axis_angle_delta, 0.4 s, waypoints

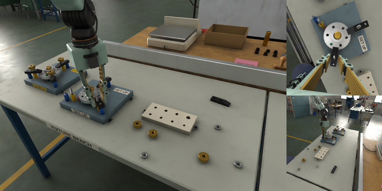R 759 316 94, 0 0 -100, 87 -49 0, 35. Base. Camera 287 -204 579, 69 43 -58, 50 -86 -5

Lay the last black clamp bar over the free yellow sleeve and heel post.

position: 0.9 -1.1 4.3; rotation: 0.08 -0.19 0.98 0.5
base: 0.0 0.0 0.0
